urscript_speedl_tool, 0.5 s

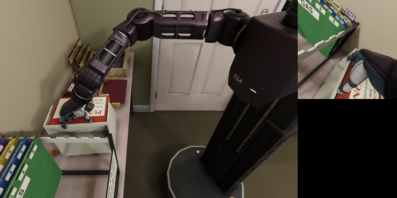R -243 506 374, 7 99 -7, -99 7 -12, 54, tips 6 -8 102, 16 80 106, 5 36 63, -9 34 56, -18 33 50. Base. Camera 1466, 2 70 71, 100 -3 0

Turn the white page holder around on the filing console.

speedl(in_tool([-0.021, 0.062, -0.006, -0.06, 0.16, 0.65]), a=5)
rq_move(84)
set_thumb([0.014, -0.001, -0.002])
set_index([-0.007, 0.002, -0.003])
set_middle([0.000, 0.000, 0.000])
set_ring([0.000, 0.000, 0.000])
set_little([0.000, 0.000, 0.000])
set_base([0.000, 0.000, 0.000])
